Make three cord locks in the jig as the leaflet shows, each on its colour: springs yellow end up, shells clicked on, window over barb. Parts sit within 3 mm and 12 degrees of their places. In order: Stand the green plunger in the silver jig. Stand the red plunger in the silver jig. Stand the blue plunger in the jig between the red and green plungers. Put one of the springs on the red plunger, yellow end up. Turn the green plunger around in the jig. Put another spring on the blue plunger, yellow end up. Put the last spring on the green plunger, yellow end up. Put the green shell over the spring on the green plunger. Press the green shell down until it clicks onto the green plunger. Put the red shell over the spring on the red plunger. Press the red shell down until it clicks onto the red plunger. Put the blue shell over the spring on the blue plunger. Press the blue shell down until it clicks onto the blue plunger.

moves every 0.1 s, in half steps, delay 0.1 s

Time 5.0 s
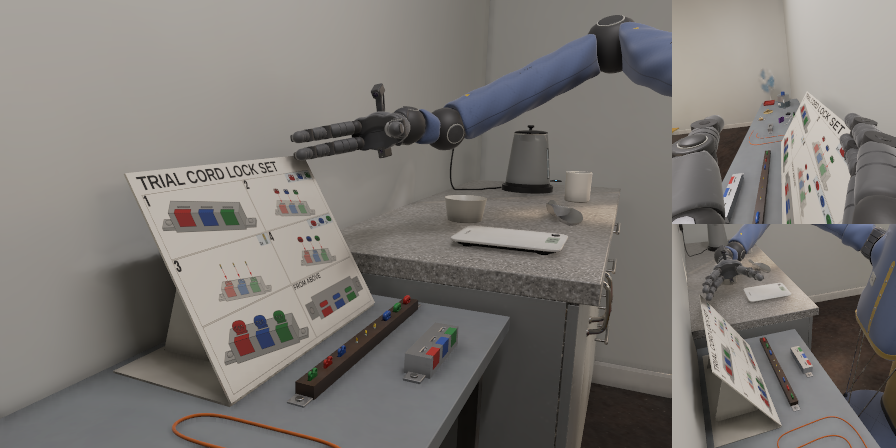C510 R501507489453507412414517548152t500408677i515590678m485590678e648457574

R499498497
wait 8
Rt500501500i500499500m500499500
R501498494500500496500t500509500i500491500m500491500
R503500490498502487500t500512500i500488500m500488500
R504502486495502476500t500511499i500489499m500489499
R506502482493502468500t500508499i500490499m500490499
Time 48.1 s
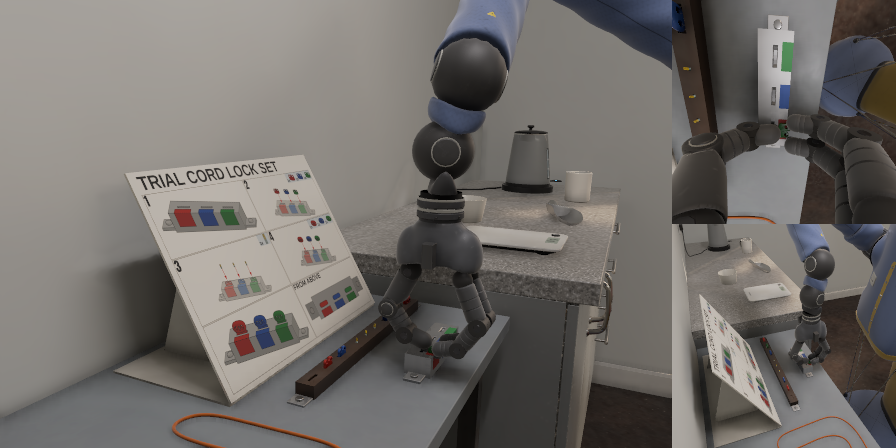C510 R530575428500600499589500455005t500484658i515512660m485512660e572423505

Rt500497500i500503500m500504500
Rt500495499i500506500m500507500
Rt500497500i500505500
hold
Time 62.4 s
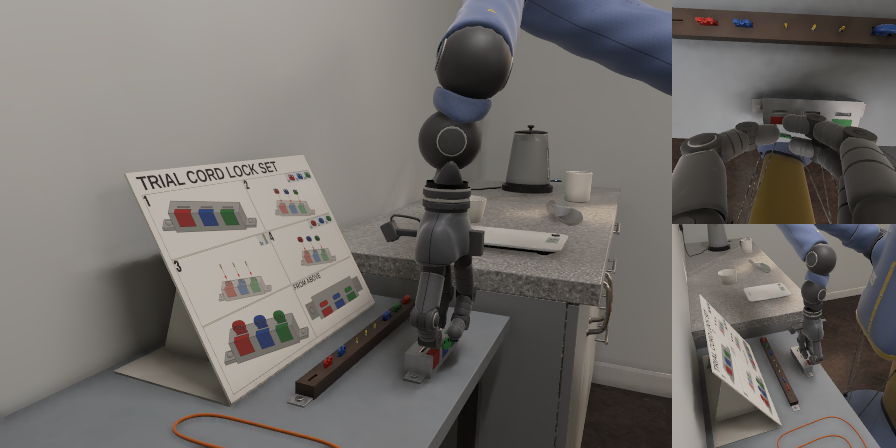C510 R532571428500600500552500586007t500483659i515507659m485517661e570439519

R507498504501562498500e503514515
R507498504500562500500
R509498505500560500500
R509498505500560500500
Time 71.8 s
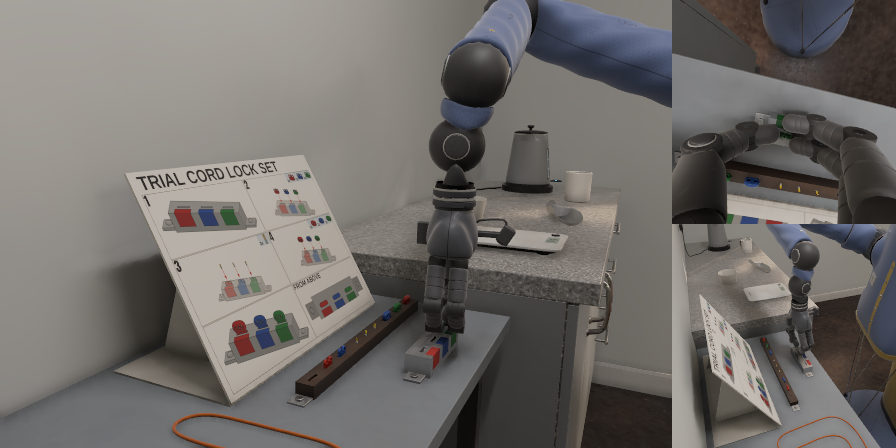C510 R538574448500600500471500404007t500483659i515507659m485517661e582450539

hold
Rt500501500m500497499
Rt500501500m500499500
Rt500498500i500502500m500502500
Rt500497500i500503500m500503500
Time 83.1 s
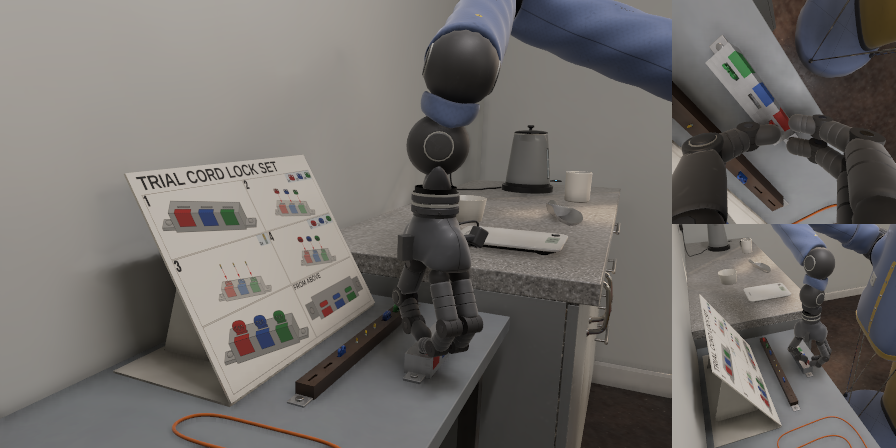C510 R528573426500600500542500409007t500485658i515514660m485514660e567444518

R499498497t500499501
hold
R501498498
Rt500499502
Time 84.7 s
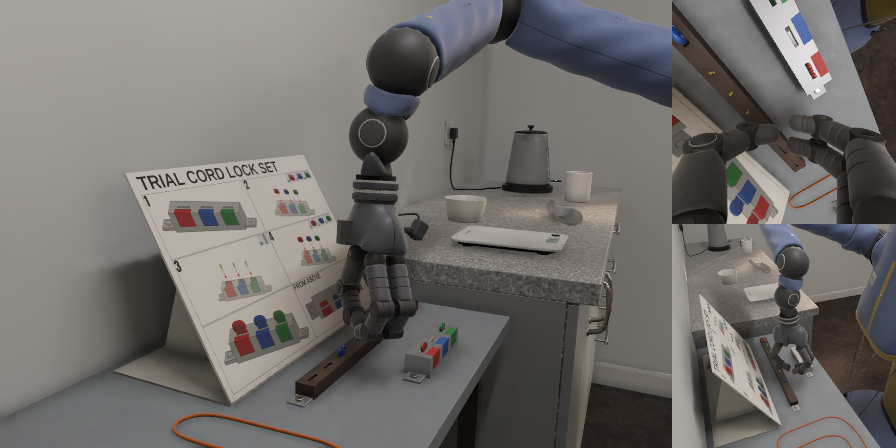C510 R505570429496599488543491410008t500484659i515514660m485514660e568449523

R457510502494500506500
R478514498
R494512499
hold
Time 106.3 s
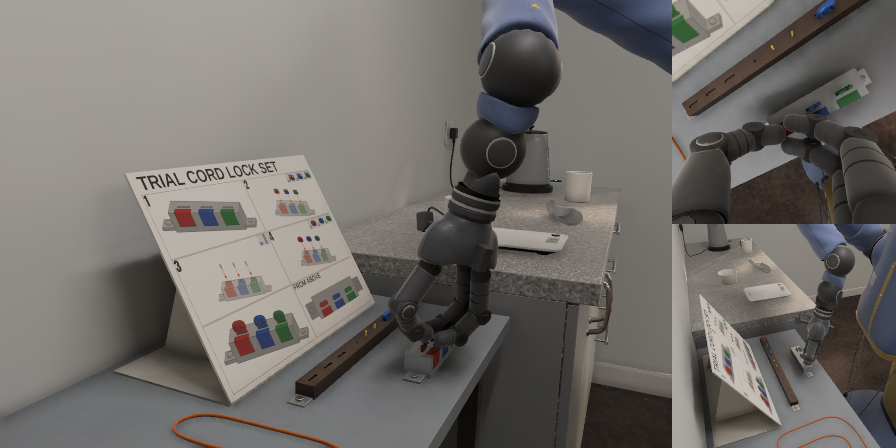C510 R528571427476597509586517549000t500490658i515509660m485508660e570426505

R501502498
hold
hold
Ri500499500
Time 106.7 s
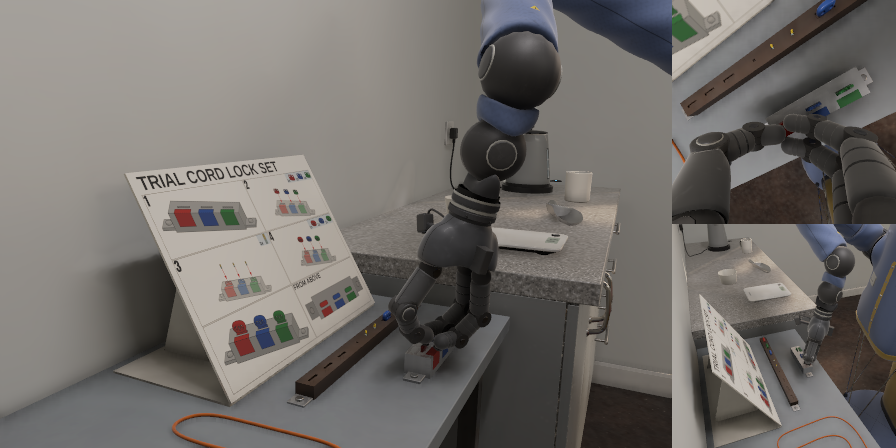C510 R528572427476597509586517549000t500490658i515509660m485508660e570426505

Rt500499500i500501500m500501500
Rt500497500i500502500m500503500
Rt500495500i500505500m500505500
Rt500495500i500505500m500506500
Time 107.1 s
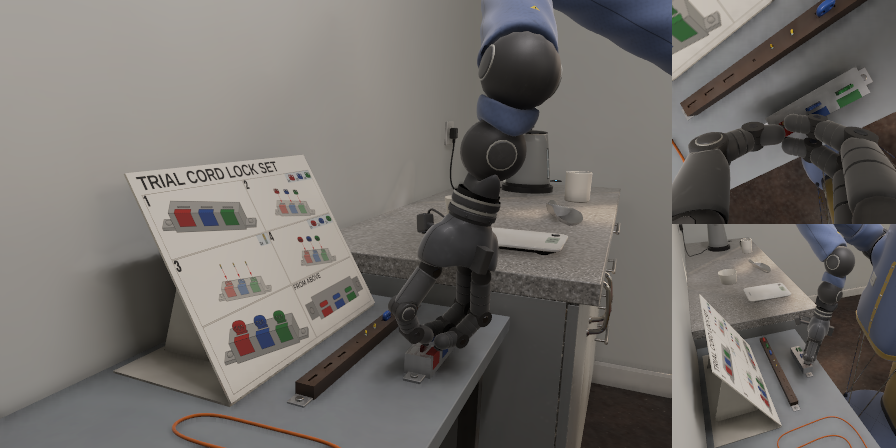C510 R528572427476597509586517549000t500489658i515510660m485509659e570426505

Rt500496500i500504500
hold
hold
hold
R501492498
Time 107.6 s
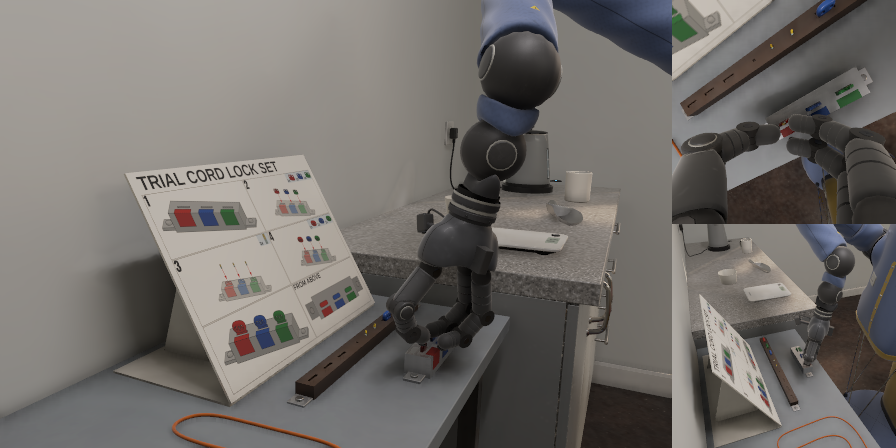C510 R528572427476597509586517549008t500484659i515514660m485514660e570426505

R502486497498502499500
R502484497495518492500
R502488497493534484500
R502494497492544479500
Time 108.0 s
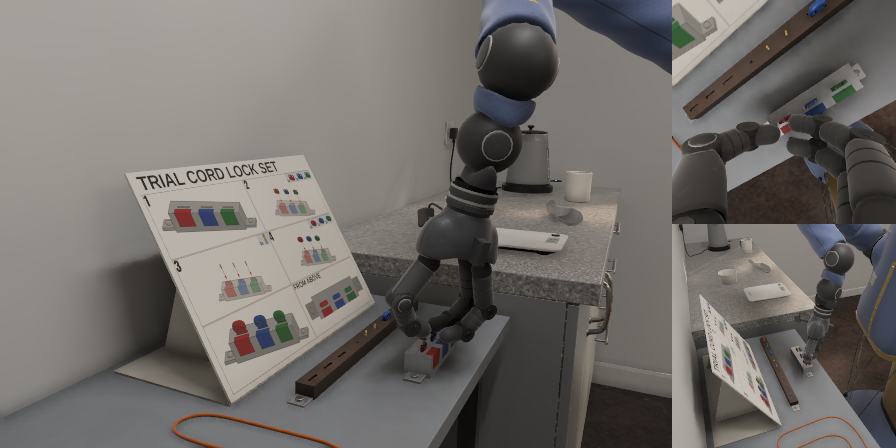C510 R528570427480598509590515541008t500484659i515514660m485514660e571425506

R505496496491550476500e493520512
R506496497491552476500
R506494497491552476500
R504496498489550475500
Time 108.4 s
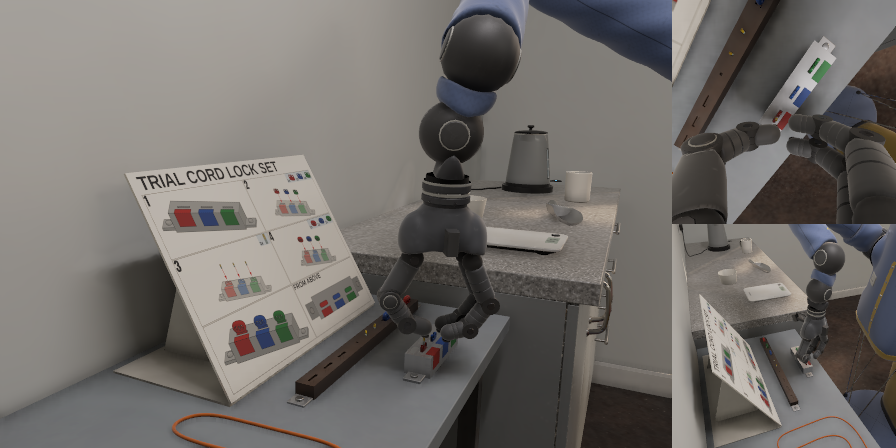C510 R530569427500600505600500504008t500484659i515514660m485514660e570429508

R504496498489550475500
R505498499489550475500
R505500499492548479500e502546543
R504502498493534484500
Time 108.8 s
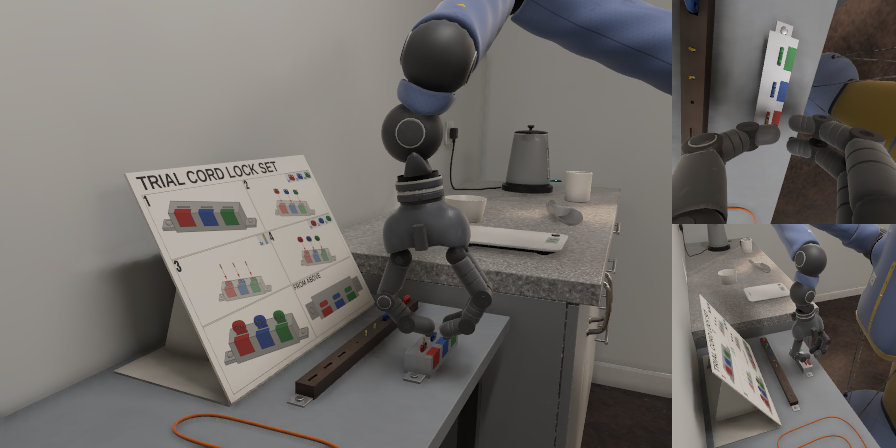C510 R531568427518598494593481468008t500484659i515514660m485514660e569439517

R505504496496518491500
R502508497499508495500
R502508497
R501506498
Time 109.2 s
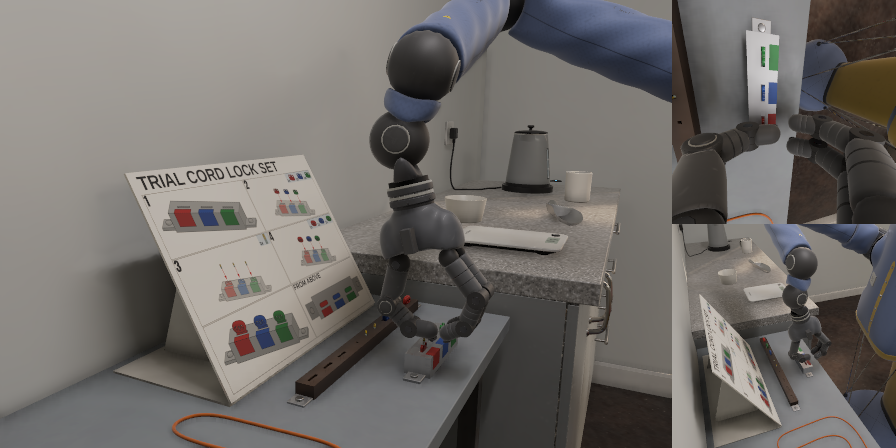C510 R532570426524597488586474456008t500484658i515514660m485514660e569445521

hold
hold
hold
R500492500
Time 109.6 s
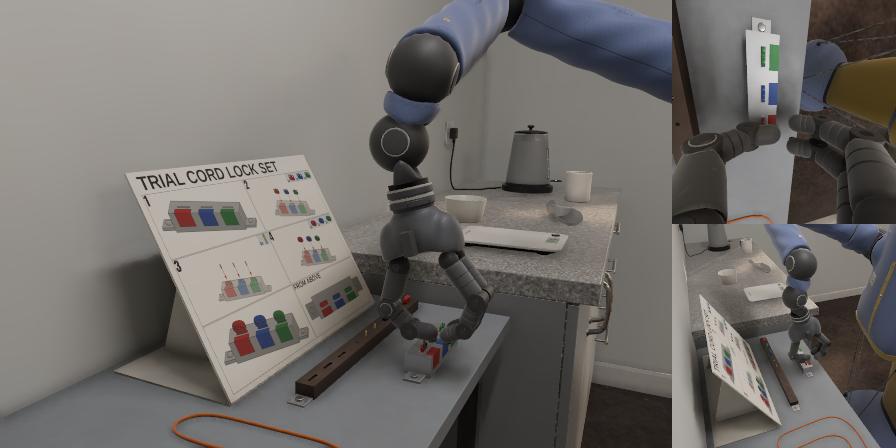C510 R532570426523597488586474457008t500484658i515514660m485514660e569445522

R501488505501502503500t500499501
R503490518501516505500
R505492531504532509500
R506494545504546514500e553508564
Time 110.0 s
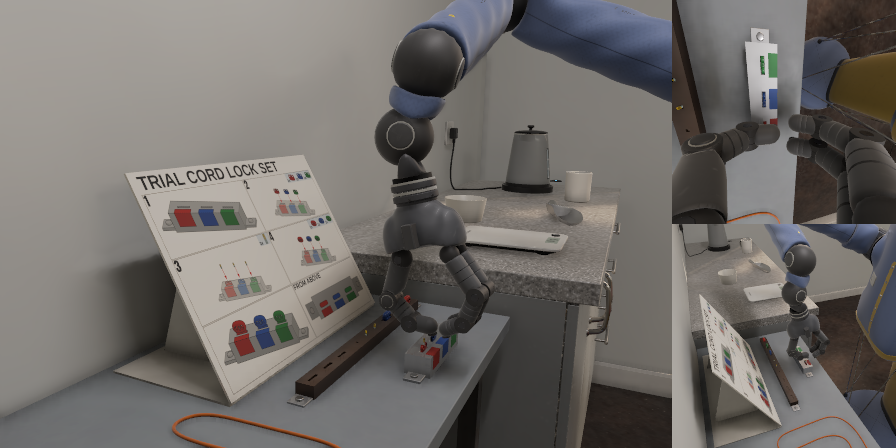C510 R532569429520597488583477449008t500483659i515514660m485514660e571445524

R510496550504554516500t500501500
R510498550506558517500
R509500545507554516500
R504504540506544513500
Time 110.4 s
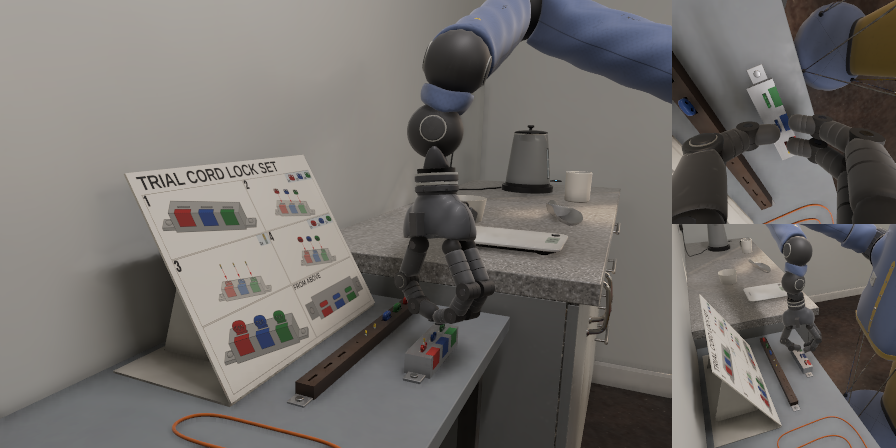C510 R534569440503599487559488420008t500484659i515514660m485514660e583446538

R503508534504532509500
R503512523501516505500e519508518
R502514508
R502510501
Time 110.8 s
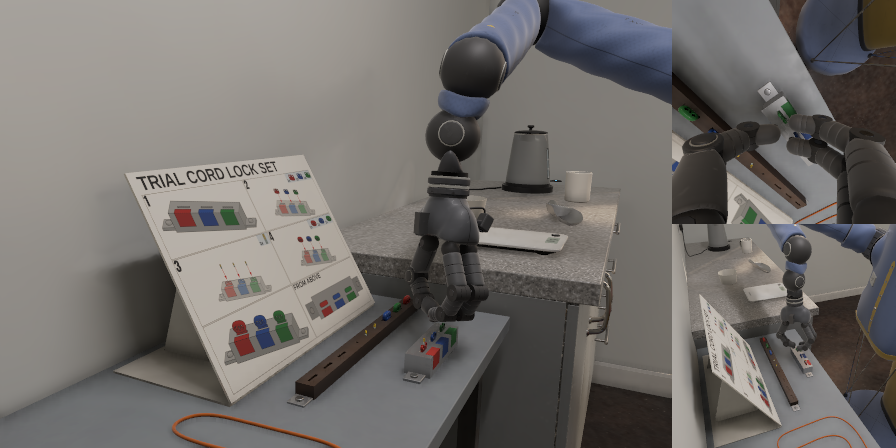C510 R534571447494599489543492410008t500484659i515514660m485514660e590448544

hold
hold
hold
R499498497
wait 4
R499502497
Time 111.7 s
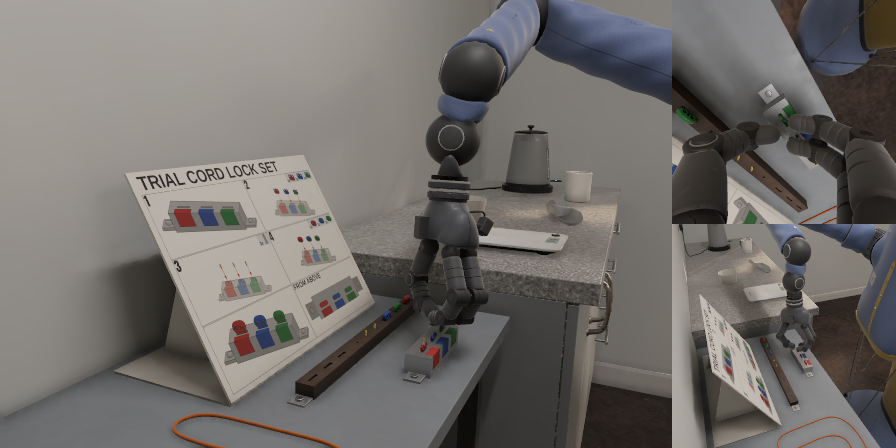C510 R534572447494599489543493410008t500484659i515514660m485514660e590449545

R499506497
R499508497
R501506498
R501504498
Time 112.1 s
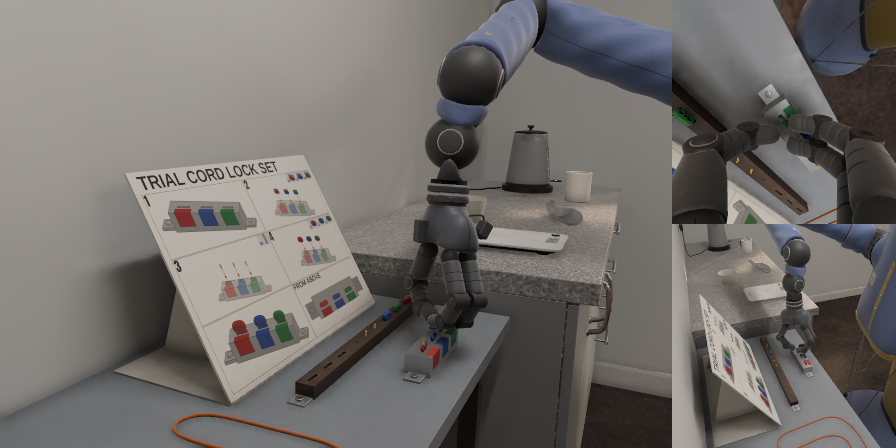C510 R534573447494599489543493410008t500484659i515514660m485514660e589450545

R499502497
R499502497
hold
Rm500500501
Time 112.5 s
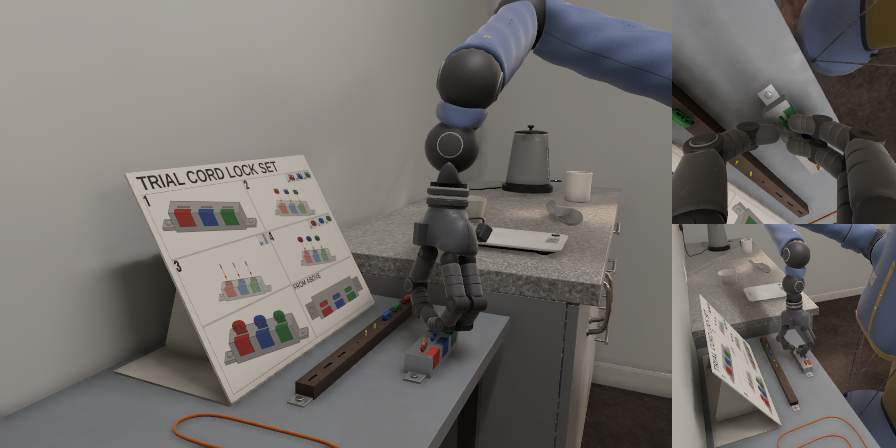C510 R534574447494599489543493410007t500484659i515514660m485514659e589450545

hold
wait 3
Rt500505500i500495500m500495500
hold
Rt500505500i500495500m500495500
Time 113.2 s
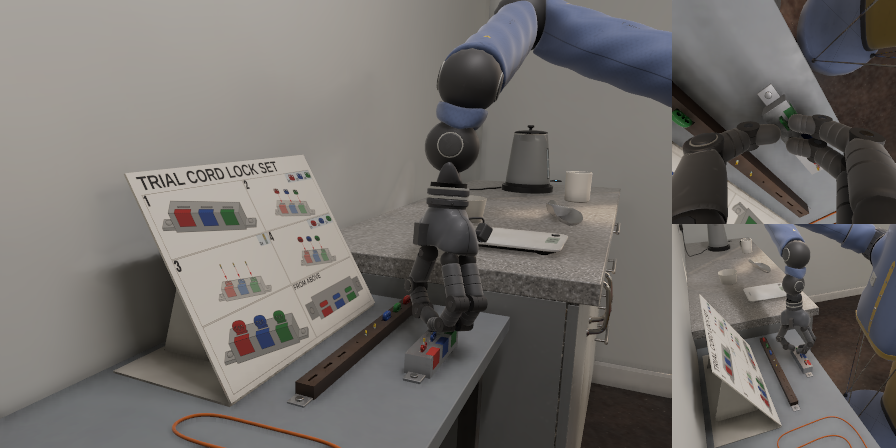C510 R534574447494599489543492410006t500485659i515514660m485513660e589450545

Rt500502500i500498500m500499500
Rt500501499i500498499m500498499
Rt500503497i500497498m500497498
Rt500504497i500496498m500496498
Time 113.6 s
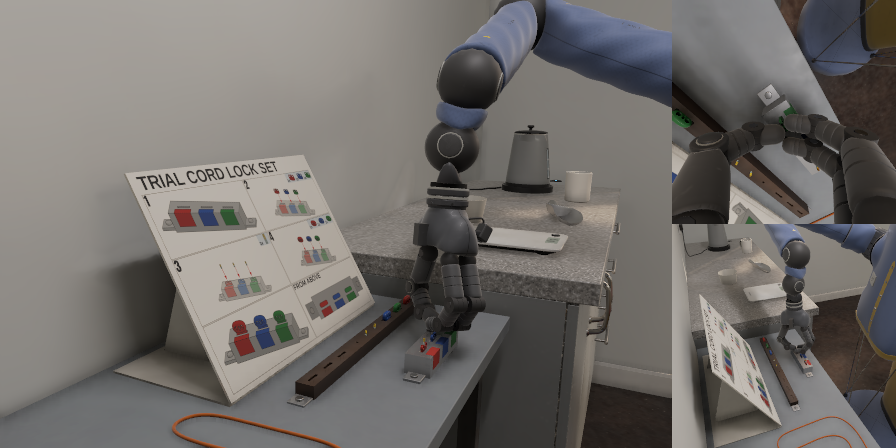C510 R534574447494599489543493410000t500490659i515509660m485509660e589451545

Rt500502499i500497499m500498500
Rt500501500i500498499
hold
R499496497i500497499
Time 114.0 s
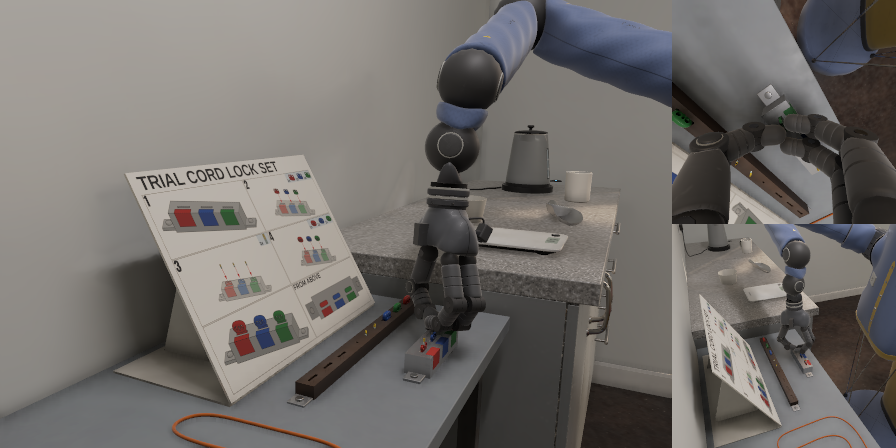C510 R534574447494599489543493410000t500491658i515509660m485506659e589450545

R499494497t500502499
R501490498
R501486498m500499499
R502482497i500496498
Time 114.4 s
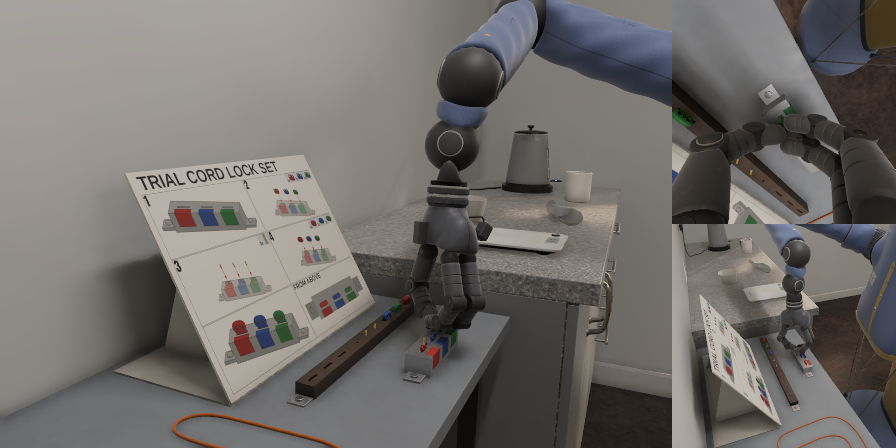C510 R534573447494599489543493410000t500491658i515509660m485506659e589450545

R502484497500486500500
R502492497500462500500i500497498
R502496497500444500500t500501499e501490494
R502498497500438500500t500502499
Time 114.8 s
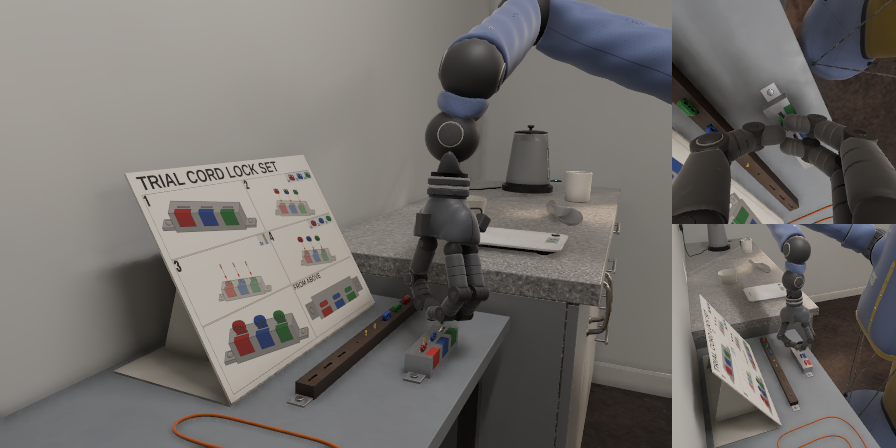C510 R534571447496599488554493416000t500491658i515509660m485506659e590448545

R502498497500436500500
R502498497500436500500t500503499i500496498
R502498497502436501500m500499500e491484483
R503498495502436501500t500504498i500495497m500498499
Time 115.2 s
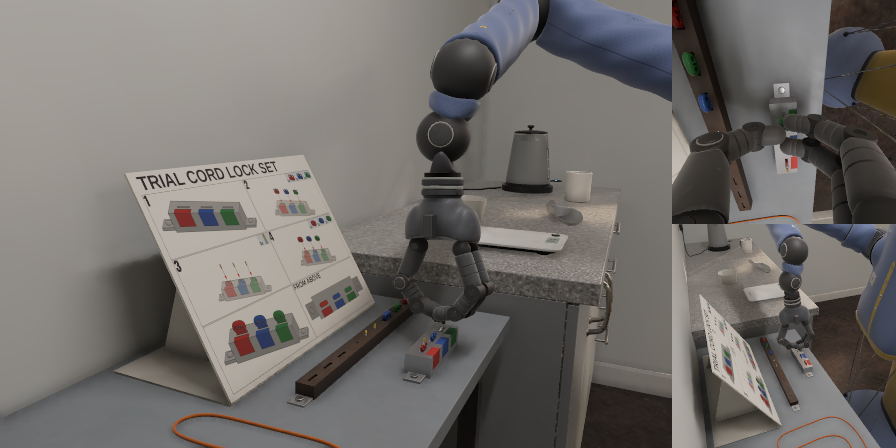C510 R535571447501599487586492450000t500491658i515509660m485506659e589446543

R505498496500436500500
R504498498500436500500e490482478
R504498498500436500500
R503498495502438501500
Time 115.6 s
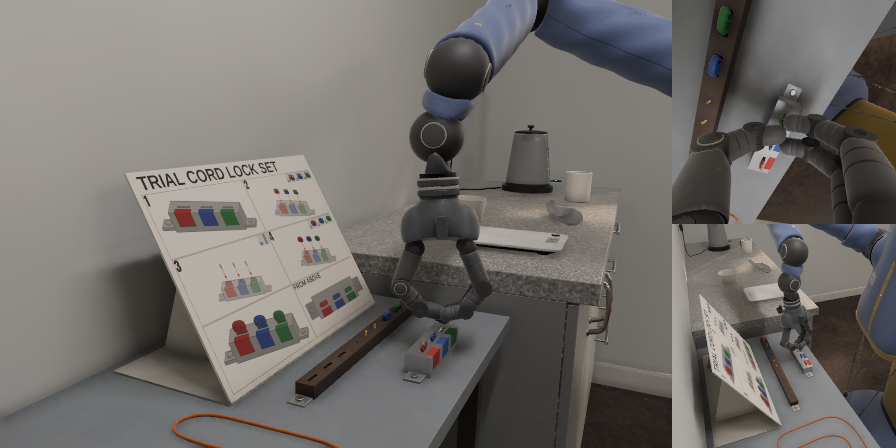C510 R536571447507599490600493496000t500491658i515509661m485505659e587441538

R503498495502438501500
R502496497501436498500e487476471
R503498499501434498500
R503498499500436500500
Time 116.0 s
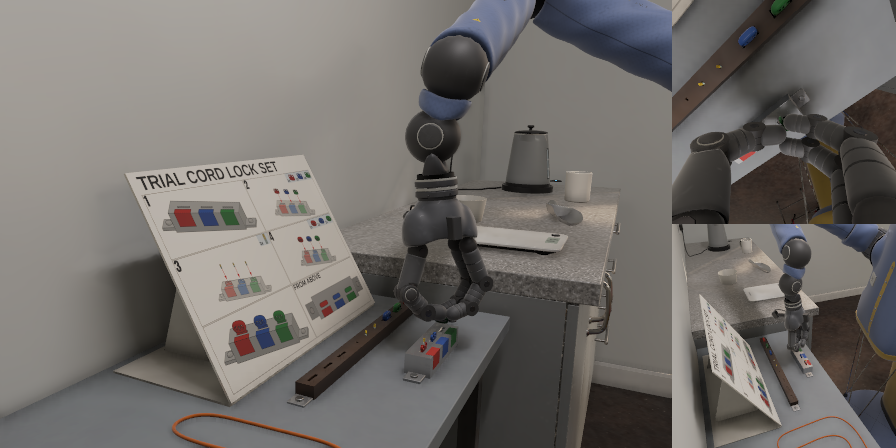C510 R537571446511599494590493542000t500491658i515509661m485505659e584436532

R502498501500436500500e491476472
R500498500500436500500
R501498498500436500500
R502498501502436501500
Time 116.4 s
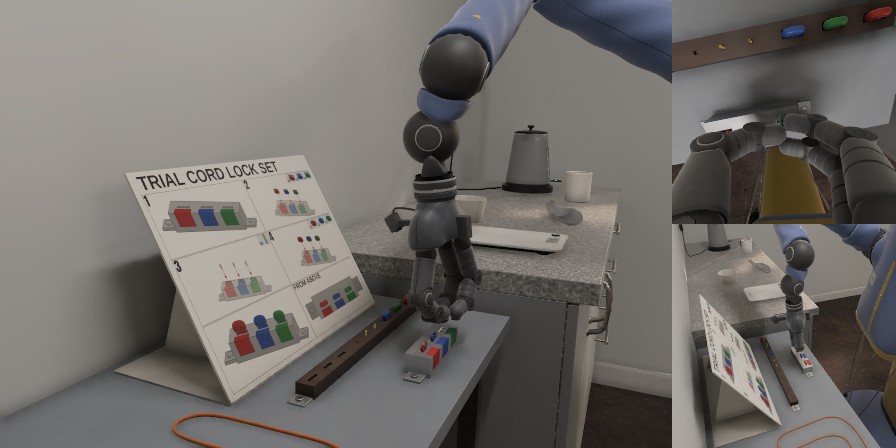C510 R537571447512599500560493579000t500491658i515509661m485505659e582431525

R502500501502436501500e496474472
R503498499500436500500
R503498499500436500500
R502498501500436500500
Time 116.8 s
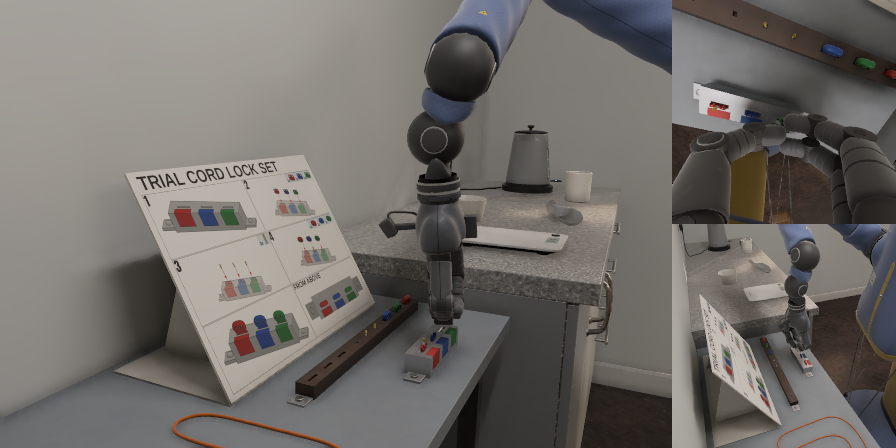C510 R537571448511599505517493598000t500491658i515509661m485505659e581426519

R501498503500438500500e502478478
R502498501500440500500
R501502498500450500500
R501508498500470500500
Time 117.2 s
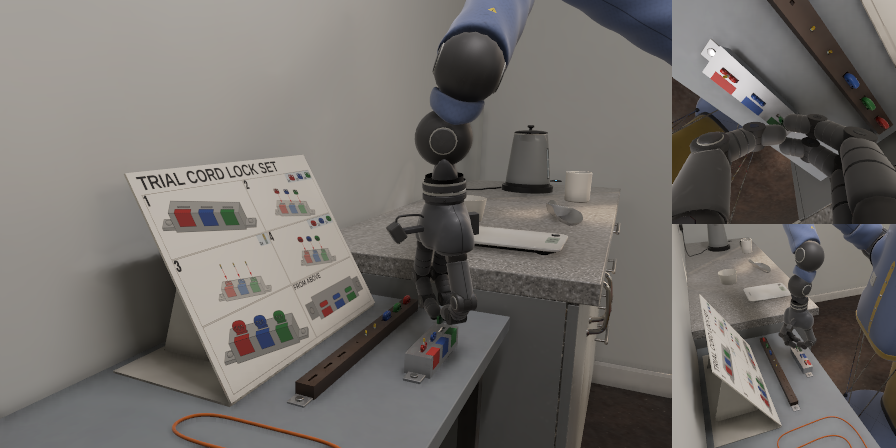C510 R538571449507599509470493595000t500491658i515509661m485505659e581421514

R501508498500488500500
Rm500499500
Rt500501499i500496497m500500501
Ri500496498
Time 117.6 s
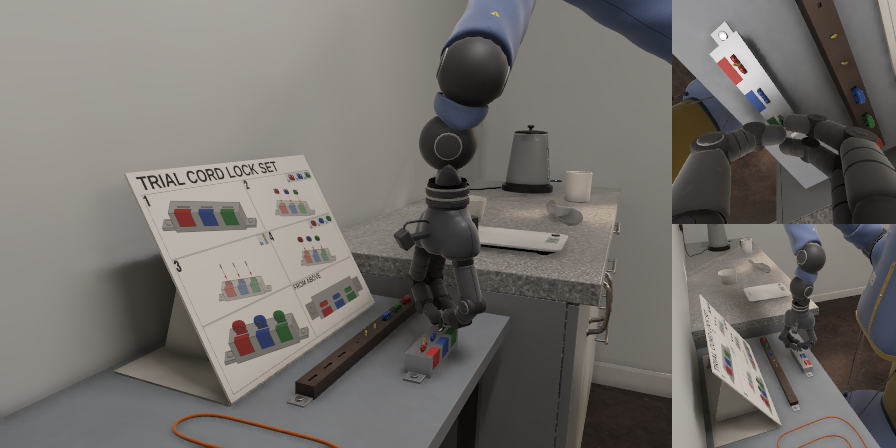C510 R538572449506599510457493590000t500491658i515509661m485505659e580421514

hold
Ri500497498
hold
hold
R501500498
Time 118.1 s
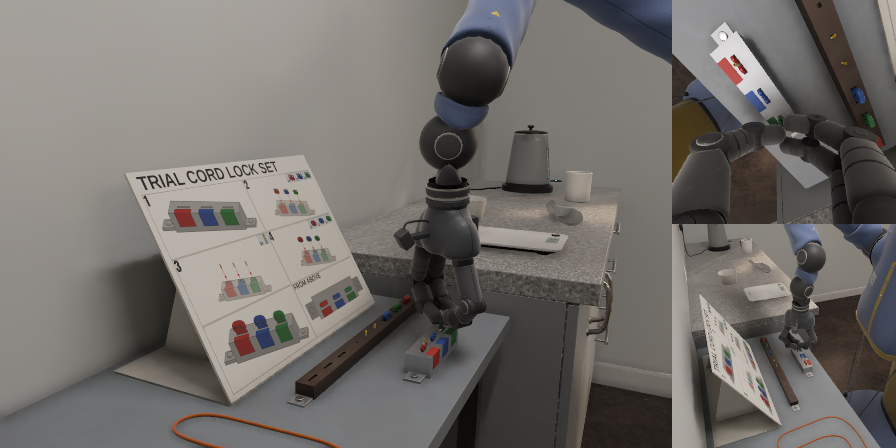C510 R538572449506599510457493590000t500490658i515508660m485506660e580421514

hold
R501502498
R501502498
hold
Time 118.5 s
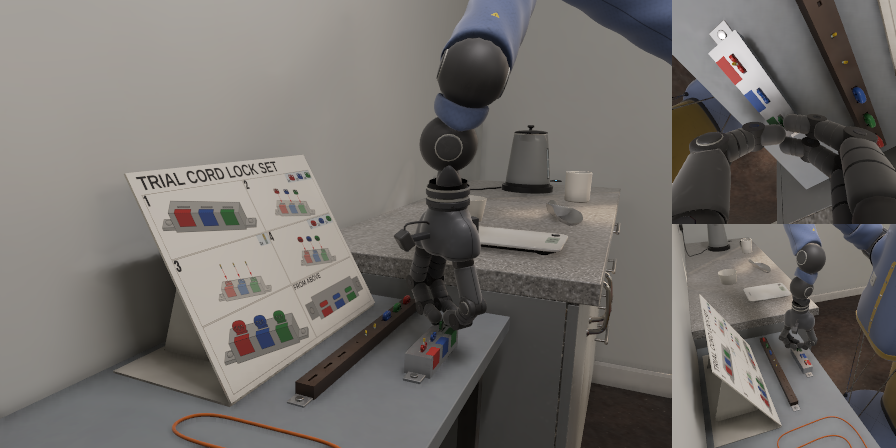C510 R538573449506599510457493590000t500490658i515508660m485506660e580421514

R501500498
R499502497
R499502497
hold
hold
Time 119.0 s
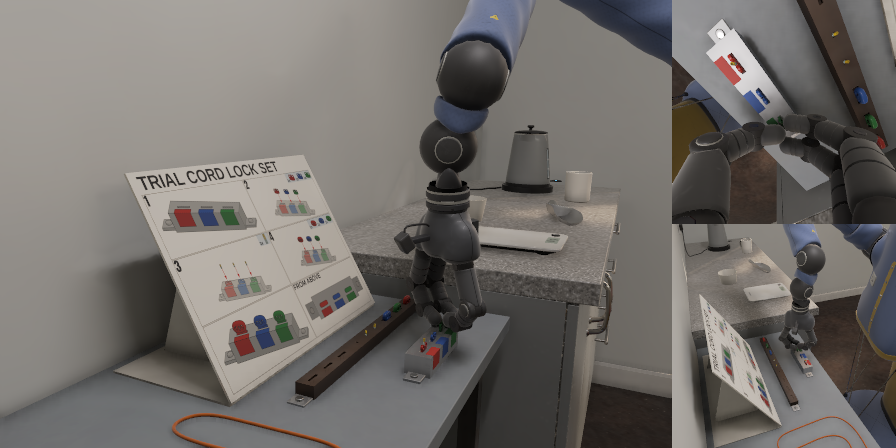C510 R538574449506599510457493590000t500490658i515508660m485506660e580422514

hold
hold
hold
hold
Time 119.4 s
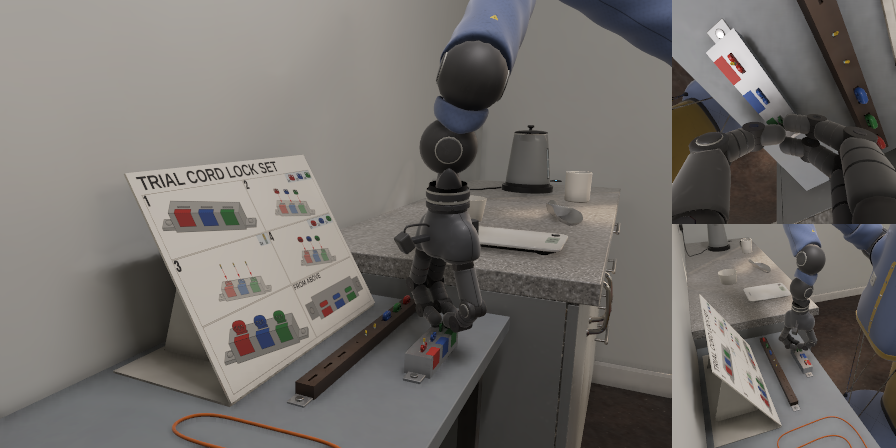C510 R538574449506599510457493590000t500490658i515508660m485506660e580422514

Rt500501500i500499500
Rt500501500i500499500
Rt500498500i500502500m500502500
Rt500497500i500503500m500503500
Rt500495500i500505500m500505500
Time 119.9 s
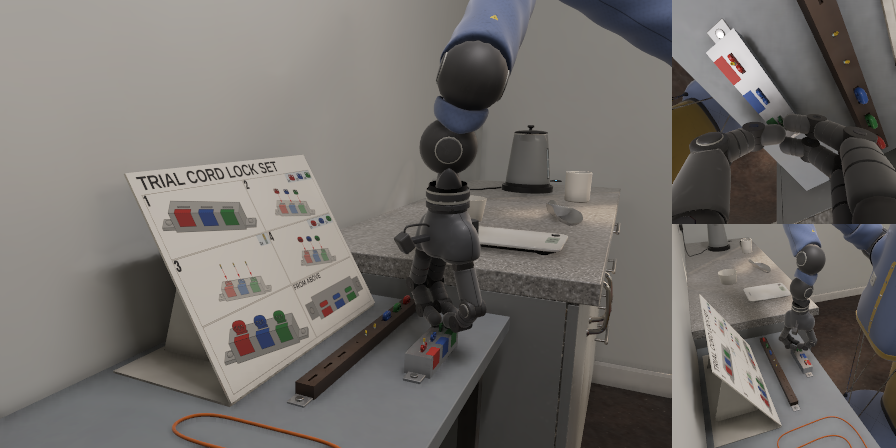C510 R538574449506599510457493590000t500490659i515508660m485506660e580422514

Rt500495500i500505500m500507500
Rm500506500
hold
hold
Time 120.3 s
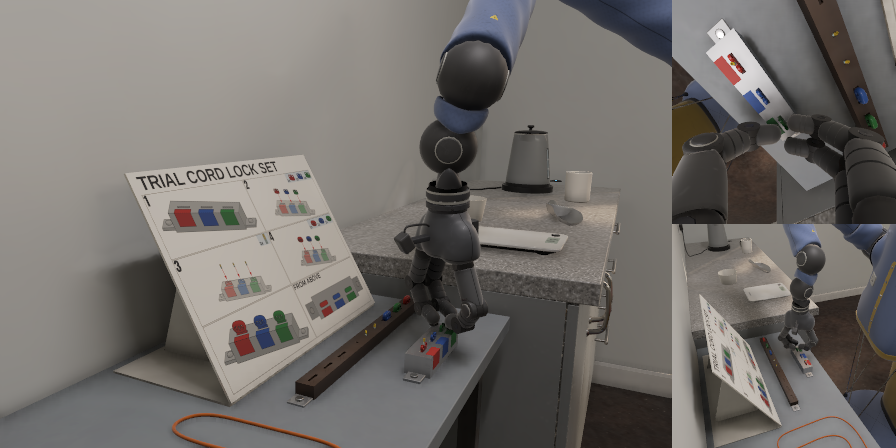C510 R538574449506599510457493590006t500485659i515514660m485512660e580422514

hold
R501496498
R501492498
R499490497
R498488499499500502500
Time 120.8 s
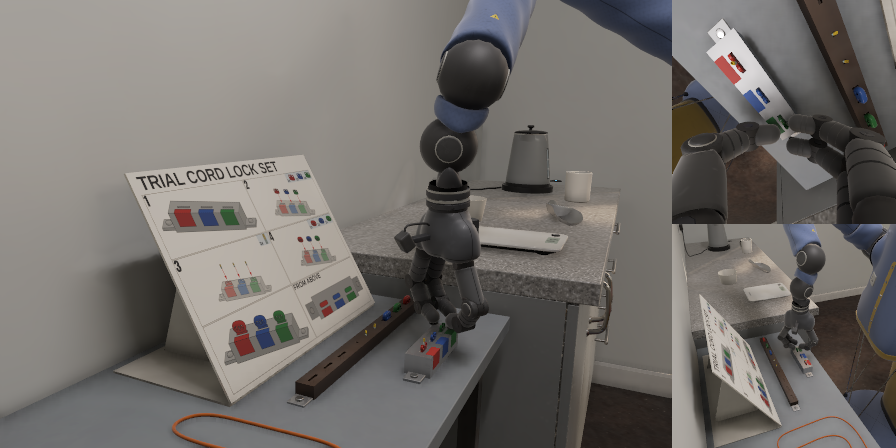C510 R538573449506599510457493590008t500484659i515514660m485514660e580422514

R495492501496500502500
R492496505492500505500
R491498507490500506500
R492498505491500504500
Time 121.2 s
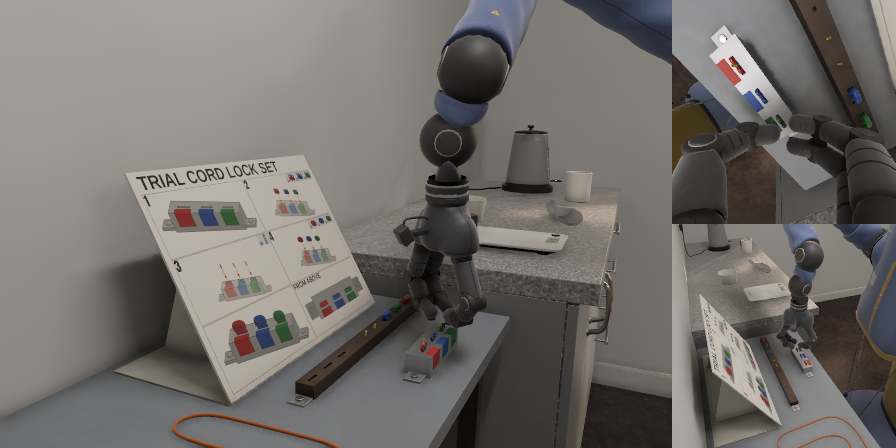C510 R537572450504600507457495590008t500484659i515514660m485514660e583422518

R492500505492500505500
R492502502492500505500
R495504501
R498506499
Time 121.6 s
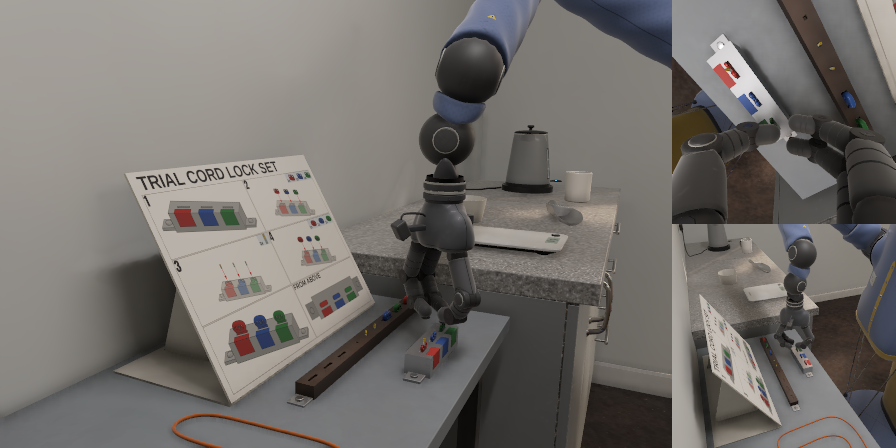C510 R535572451500600501457499590008t500484659i515514660m485514660e587424525

R499506497
hold
R501496498
hold
